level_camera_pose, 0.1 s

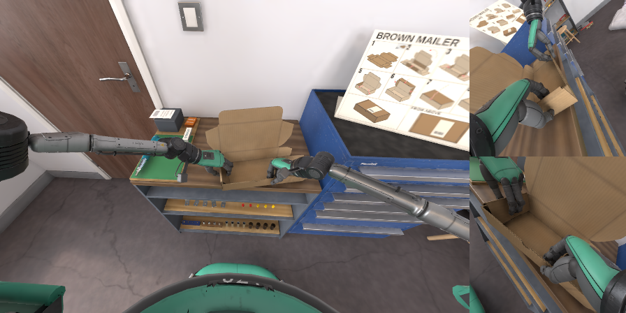R 145 532 335, -18 98 -10, -38 2 93, 0, tips 16 38 124, 23 52 125, 5 50 124, -12 45 120, -28 50 109. L -60 535 367, 17 98 10, -97 18 -16, 20, tips 15 -38 123, 23 -73 124, 6 -74 123, -10 -43 56, -22 -42 51. Base. Head 3 45. Camera 1350, 0 76 65, 100 0 0
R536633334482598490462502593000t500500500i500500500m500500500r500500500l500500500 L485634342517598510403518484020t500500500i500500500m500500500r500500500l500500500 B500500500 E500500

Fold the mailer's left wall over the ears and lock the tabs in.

R536635334482598489462503592000t497520492i496482491m500499499r501499499l500501500 L484638342514599507403515484005t502482492i499510499m499509499l501500499
